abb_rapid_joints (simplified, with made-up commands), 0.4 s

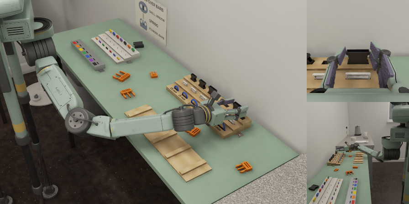R joints 74 64 -59 66 -68 44 -57, 898 -386 82, 94 30 -17, 30 -95 -2, 58. Torso joints 582. Base. Camera 335 -1340 901, 20 77 -60, 97 -25 0
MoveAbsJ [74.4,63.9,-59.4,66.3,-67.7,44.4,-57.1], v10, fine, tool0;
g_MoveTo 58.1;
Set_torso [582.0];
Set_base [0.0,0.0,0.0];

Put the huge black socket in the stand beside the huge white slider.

MoveAbsJ [74.4,63.8,-59.4,66.3,-67.7,44.3,-57.2], v10, fine, tool0;
g_MoveTo 73.5;
